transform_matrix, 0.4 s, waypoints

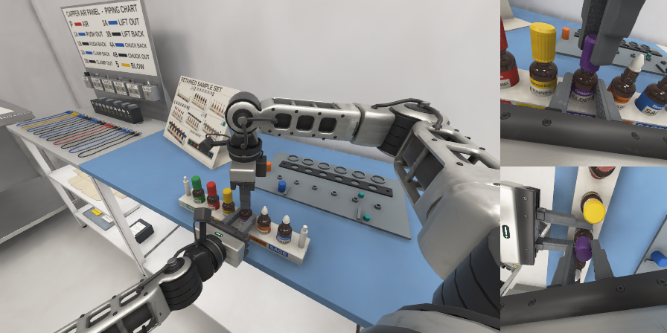R 411 -242 101, 0 0 -100, 78 -62 0, 22. L 410 -239 46, 42 -89 -17, -90 -43 0, 32. Base. Camera 113 -50 425, 69 -47 -55, -57 -82 0
right matrix: 0.622 0.783 -0.001 0.411 0.783 -0.622 -0.002 -0.242 -0.002 0.001 -1.000 0.101; gripper: 0.022
left matrix: 0.072 -0.905 0.420 0.410 -0.157 -0.426 -0.891 -0.239 0.985 -0.001 -0.172 0.046; gripper: 0.032
base: 0.000 0.000 0.000

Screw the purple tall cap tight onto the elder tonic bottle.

right matrix: 1.000 0.019 -0.002 0.412 0.019 -1.000 -0.001 -0.242 -0.002 0.001 -1.000 0.098; gripper: 0.015
left matrix: 0.073 -0.905 0.420 0.410 -0.157 -0.426 -0.891 -0.239 0.985 -0.001 -0.173 0.046; gripper: 0.001
